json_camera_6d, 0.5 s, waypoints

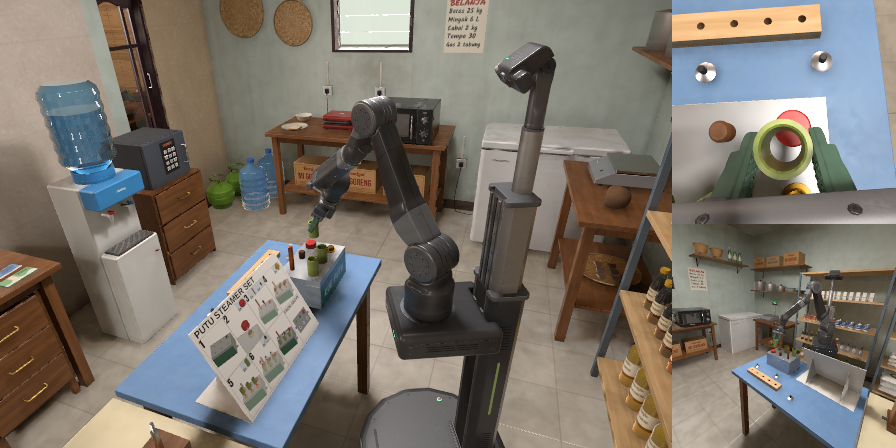R -88 9 1649, -42 71 56, 33 -45 83, 39. Base. Camera 998, -4 -88 -47
{"arm": {"position": [-0.088, 0.009, 1.649], "rotation": [-0.844, -0.534, 0.047, 0.332, -0.451, 0.828], "gripper": 0.039}, "base": [0.000, 0.000, 0.000]}

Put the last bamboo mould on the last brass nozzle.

{"arm": {"position": [-0.023, 0.038, 1.647], "rotation": [-0.826, -0.556, 0.096, 0.392, -0.443, 0.807], "gripper": 0.000}, "base": [0.000, 0.000, 0.000]}
